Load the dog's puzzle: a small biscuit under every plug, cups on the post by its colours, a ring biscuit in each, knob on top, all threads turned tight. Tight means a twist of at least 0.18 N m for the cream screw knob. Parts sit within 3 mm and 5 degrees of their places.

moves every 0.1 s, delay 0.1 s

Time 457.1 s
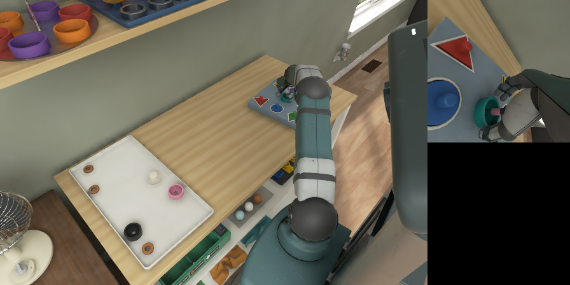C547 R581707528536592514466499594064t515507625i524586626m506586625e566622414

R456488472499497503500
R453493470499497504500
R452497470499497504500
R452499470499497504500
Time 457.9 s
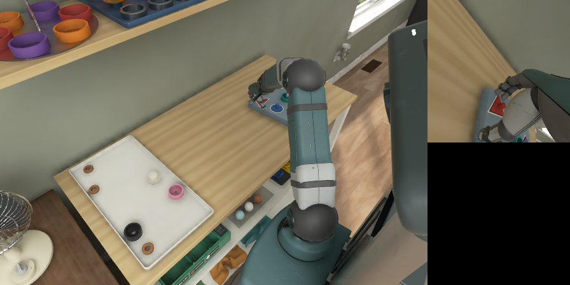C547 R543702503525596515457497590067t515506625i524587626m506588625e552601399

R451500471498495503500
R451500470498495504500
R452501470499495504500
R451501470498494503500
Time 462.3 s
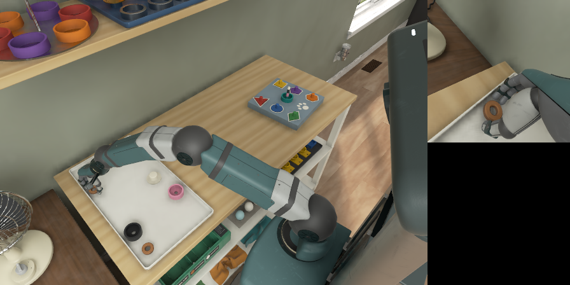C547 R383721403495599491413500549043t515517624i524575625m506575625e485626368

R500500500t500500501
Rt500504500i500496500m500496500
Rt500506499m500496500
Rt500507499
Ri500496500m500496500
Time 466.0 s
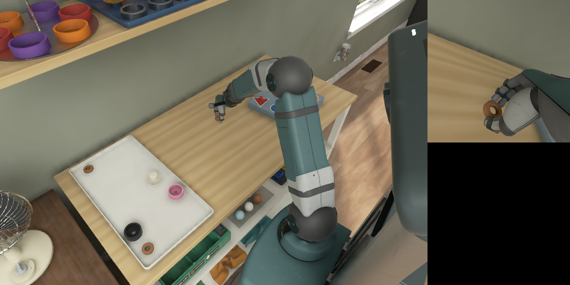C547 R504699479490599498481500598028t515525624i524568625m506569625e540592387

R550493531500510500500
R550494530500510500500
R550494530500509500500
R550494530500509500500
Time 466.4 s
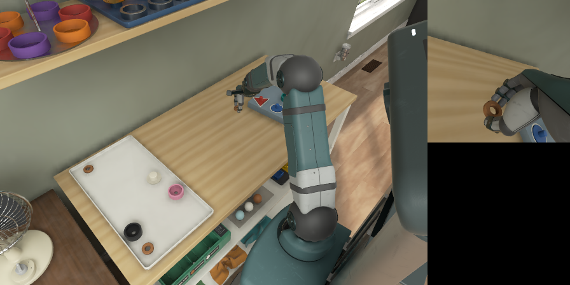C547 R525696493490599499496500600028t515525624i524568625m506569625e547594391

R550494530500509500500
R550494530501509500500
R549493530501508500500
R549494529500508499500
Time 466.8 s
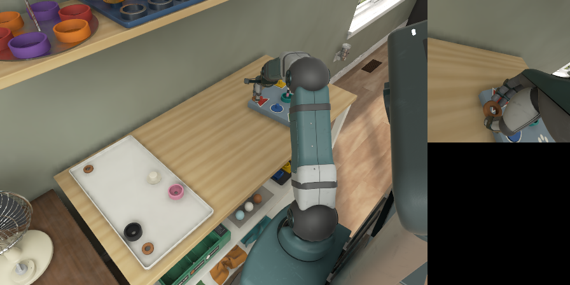C547 R545694506490599501510500600028t515525624i524568625m506569625e554599398

R550494529500508500500
R549495529501507500500
R549496529501507499500
R548499529500507500500
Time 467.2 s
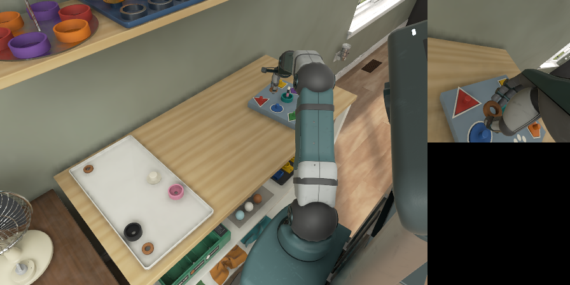C547 R566691518490599502521500598028t515525624i524568625m506569625e561607405

R545501527500506500500t499505499
R534506520501504500500
R523508513501503500500
R512506506
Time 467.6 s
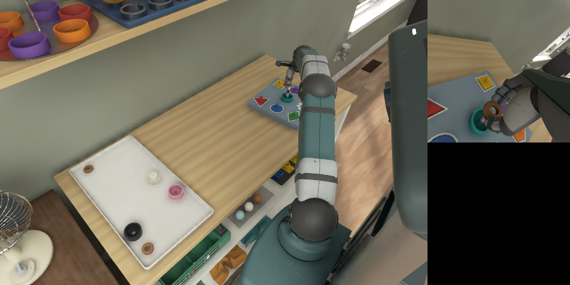C547 R582693529490599502529501596028t514525624i524568625m506569625e569620413

hold
hold
R500499500
hold
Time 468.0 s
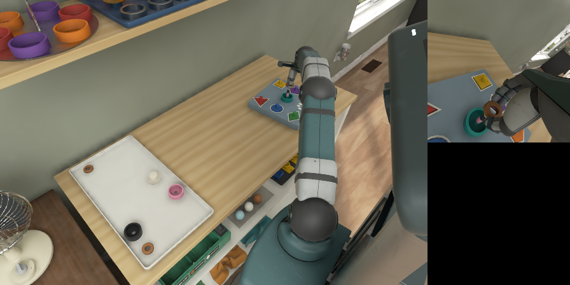C547 R584693530490599503530500595028t514525624i524568625m506569625e570623414

hold
R499501499
R499504499t501505500i499497500
R499511499
R500517500
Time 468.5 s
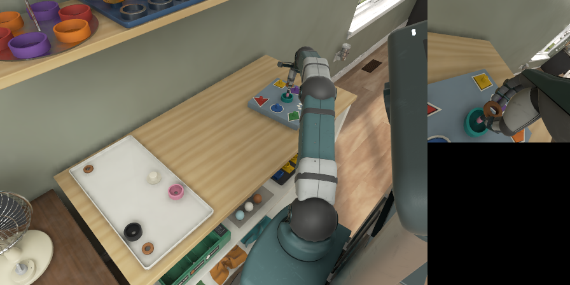C547 R584694530490599503530500596028t514525624i524568625m506569625e570623414

R500521500t501507498i500496499m501497499
R500522500
R500520500
R500518500
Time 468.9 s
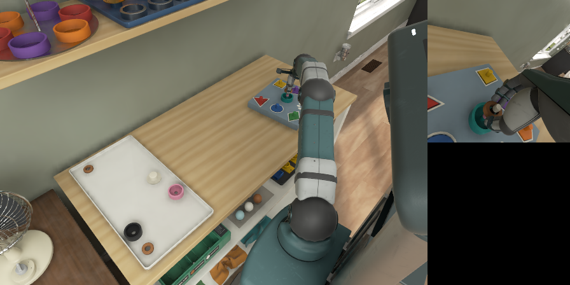C547 R584703530490599503530500596027t515526624i524568625m507569625e570626416

R500510500
R500503500
hold
hold
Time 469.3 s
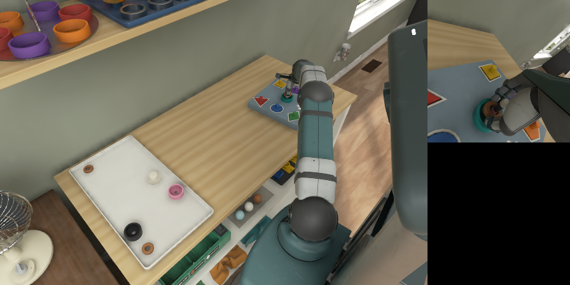C547 R584707530490599503530500596027t515526624i524568625m507568625e570628417

Rt501503500i500498500m500498500
R500501499t500499500i500501500m500500501
Rt500498500i500502500m500502500
Rt500496500i500504500m500505500
Rt500490500i500511500m500511499
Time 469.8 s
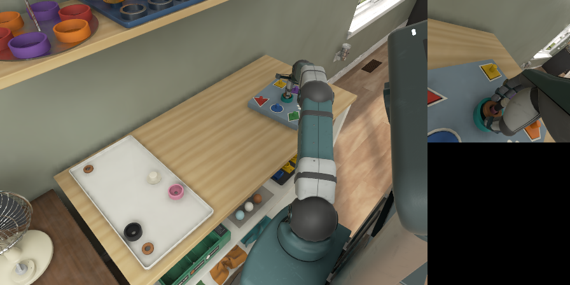C547 R584708529490599503530500596029t515524624i524569625m507569625e570628417

R500498500t500478500i500522500m500522500
R500487500t500477500i500523500m499522500
R498475499i500516500
R492464492500499500500
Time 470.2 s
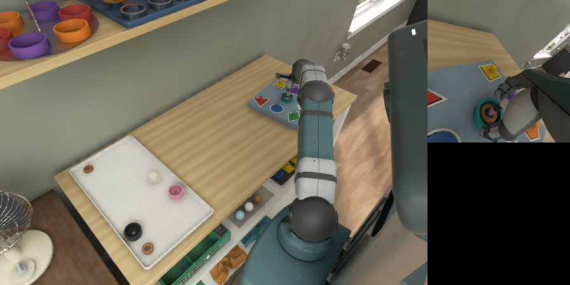C547 R584706530490599503530500596067t515507625i524588626m507589625e570627416

R483461482500497499500
R473471471500495499500
R465487464500494499500
R461499461499494499500
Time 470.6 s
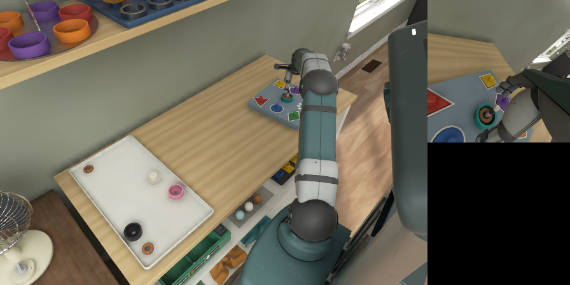C547 R577691522491600503526499597082t515498624i524595626m506595625e567613409

R460504460499493499500
R460505460499493499500
R459505460499492499500
R459505460499492499500
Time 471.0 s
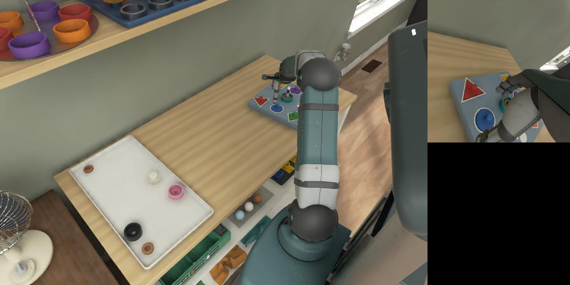C547 R561692505492600502516499599082t515498624i524595626m506595625e560598397

R459505459499492499500
R460505459499491499500
R460505460499491499500
R459506460499490499500
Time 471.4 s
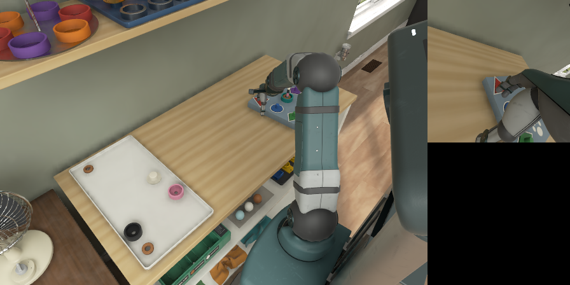C547 R545694487494600501503499600082t515498624i524595626m506595625e555590387

R458505460499490499500
R458505459500490500500
R459505460500489500500
R459505460499488499500
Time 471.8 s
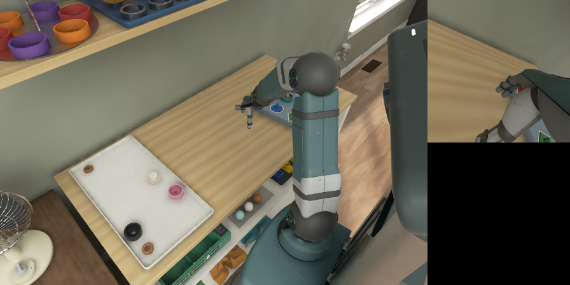C547 R528696470495600500488499599082t515498624i524595626m506595625e550585378

R458505459499488499500
R458505459500487500500
R458505459500487500500
R458506459499486499500
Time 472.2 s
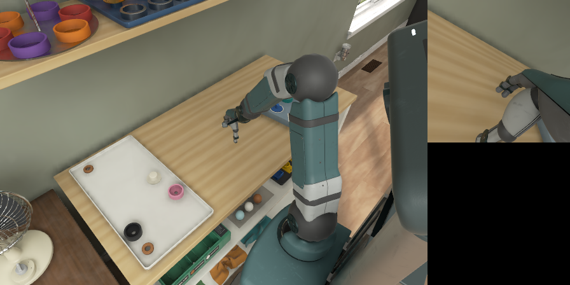C547 R511699452497600500470499595082t515498624i524595626m506595625e546582370

R457505459500486499500
R457505458500486500500
R457505458500485500500
R458506458500485499500
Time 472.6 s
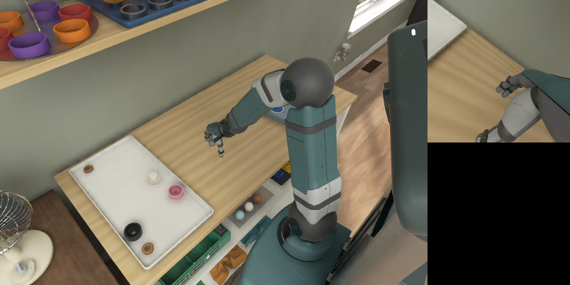C547 R495701435498600499451499587082t515498624i524595626m506595625e542580364

R458506458500485500500
R457507458500485500500
R457508458500484500500
R458510459500485500500
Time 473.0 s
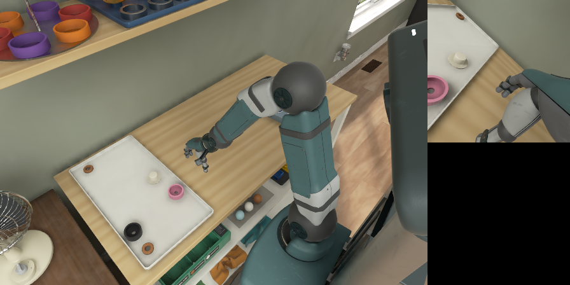C547 R478704418499600500432500574082t515498624i524595626m506595625e537581361

R461511461500486500500
R469511469500489500500
R478510478500493500500
R488506488
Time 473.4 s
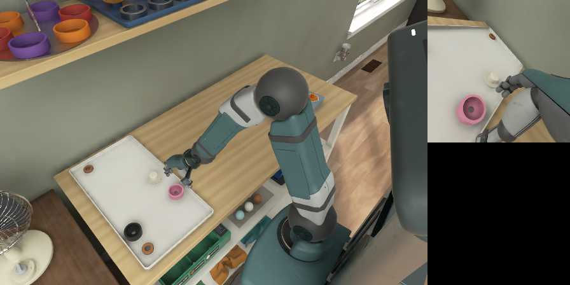C547 R463708402500600500419500559082t515498624i524595626m506595625e529583359

R495502495500499500500
hold
R499500499500500500500
hold
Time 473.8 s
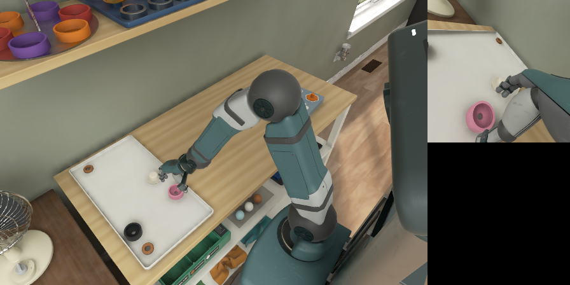C547 R460710400500600500417500556082t515498624i524595626m506595625e527583359

hold
R500507500t500506500i500496500m500494500
R500514499
R500519499t500506500i500496500
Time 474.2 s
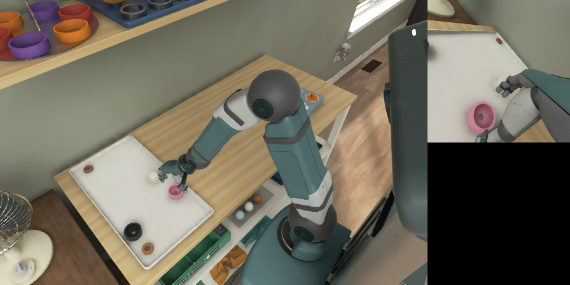C547 R460711399500600500417500556080t515499624i524594626m506594625e526584360

R501519499t500506500i500496500m500495500
R501515500t500506500i500496500m500495500
R500510500t500505500i500496500m500495500
R500505500t500505500i500496500m500495500
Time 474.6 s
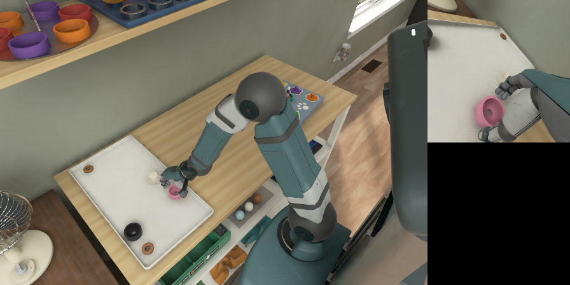C547 R460718399500600500417500556066t515507624i524589626m506587625e520588363

Rt500505500i500496500m500495500
R500500500t500505500i500496500m500495500
Rt500504500i500495500m500495500
Rt500499500i500495500m500500501
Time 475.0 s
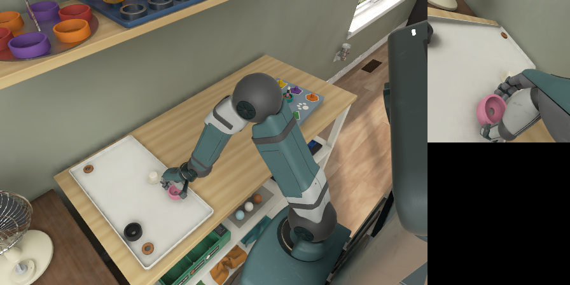C547 R460720399500600500417500556056t515512624i524584626m506582625e519588364

Ri500495500m500501500
Ri500495500
Rt500503500i500499500m500498500
Rt501508500i500499500m500496500
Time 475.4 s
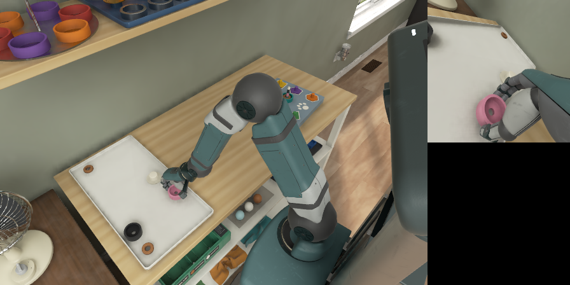C547 R460720399500600500417500556055t515511624i524579626m506582625e519588364

Rt501512499i499498499m500494499
Rt501512499i499496499
Ri499494499m500494499
R501498500
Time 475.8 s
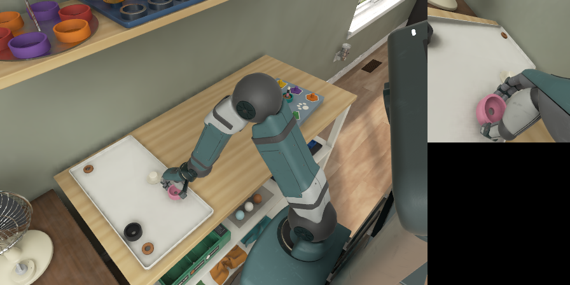C547 R460720399500600500417500556051t515514624i524580625m506580625e519588364

R503489503500501500500
R507478507500503500500
R516472517500506500500
R525471527500509500500
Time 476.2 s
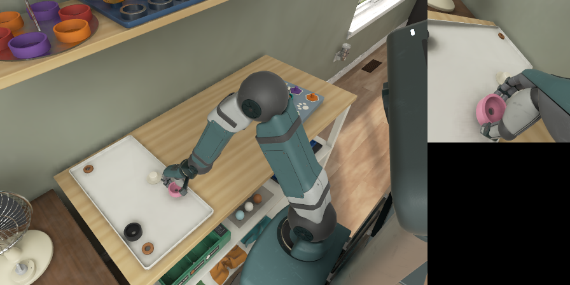C547 R462715400500600500418500557051t515513624i524580625m506580625e523586362

R532476535500512500500
R536482539500513500500
R538488540500513500500
R539491541500514500500
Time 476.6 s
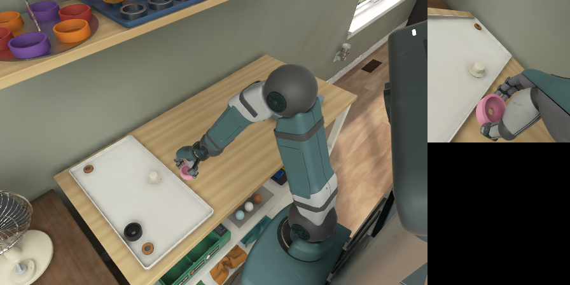C547 R474705414499600500429500570051t515513624i524580625m506580625e535581360

R540492543500514500500
R540493543500513499500
R541494542501513499500
R541495542501513500500
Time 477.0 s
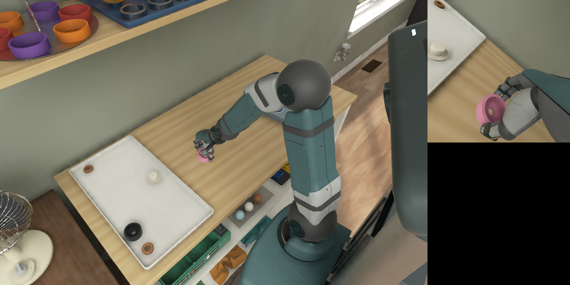C547 R490701430500600499444500583051t515513624i524580625m506580625e541580363

R541495543501513500500
R541495543500513499500
R541495542500512499500
R541494541501511500500
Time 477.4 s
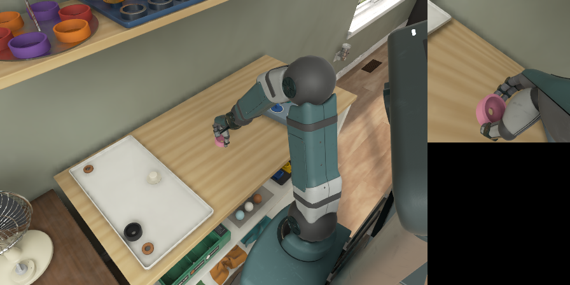C547 R506699448500600500461500592051t515513624i524580625m506580625e544581368

R542494541501511500500
R542495541500511500500t499511499i500494500
R541495542500510499500
R541494542500509499500
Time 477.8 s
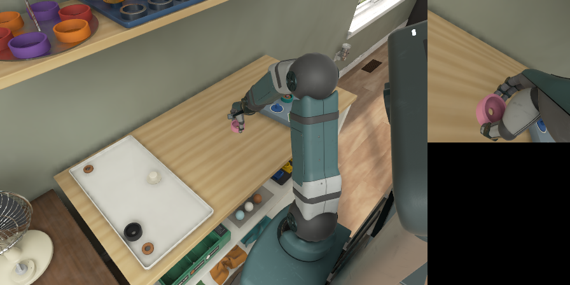C547 R522696465499600500477500597051t515513624i524580625m506580625e548584375

R540494541501509500500
R540495540501509500500
R540495540501508500500
R540494540501507499500
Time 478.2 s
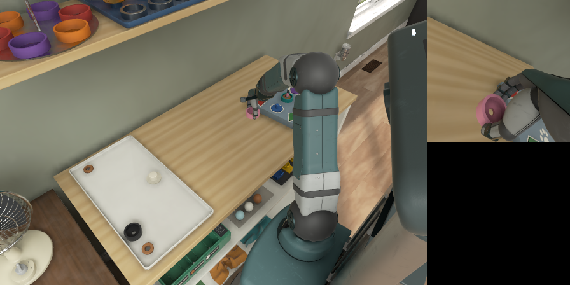C547 R538694483500600499490500600051t514514624i524579626m506580625e552588384

R540494540500507500500t502511499
R540494540500507500500
R540495539501507500500
R539495539501506500500
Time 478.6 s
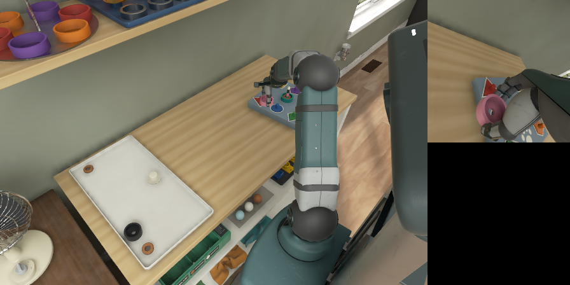C547 R555691500500600499501501600051t514513624i524579626m506580625e558596394

R539495540501506500500
R538497539501505500500
R538499538501505499500
R536501536501504500500
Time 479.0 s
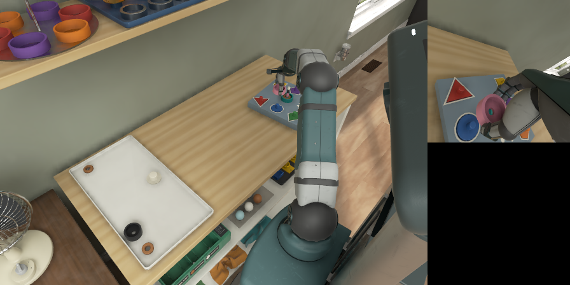C547 R571689517500600499510501599051t515513624i524579626m506579625e564608405

R527506527501503500500
R518508518501502500500
R508505509
hold
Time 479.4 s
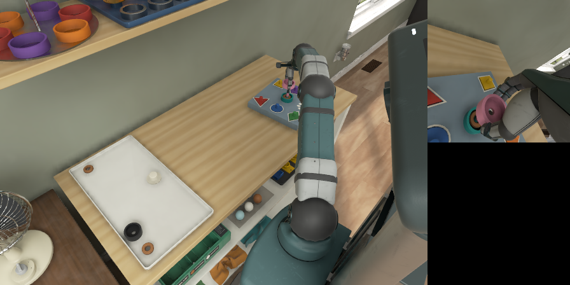C547 R583692529500600499515501599051t515513624i524579626m506579625e569623414

hold
R501499499
hold
R501502500500500500500
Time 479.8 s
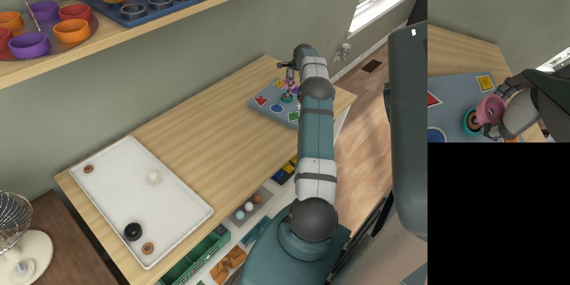C547 R584692530500600500516500599051t515513624i524579626m506579625e569624415

R501505500
R502511500
R501517500
R500521500
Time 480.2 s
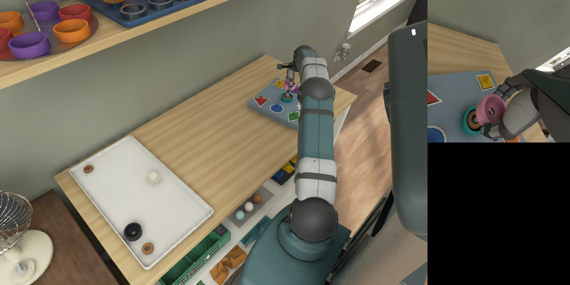C547 R584695530500600500516500599051t515513624i524579626m506579625e570625415

R500522500
R500526499
R500520501
R500509499
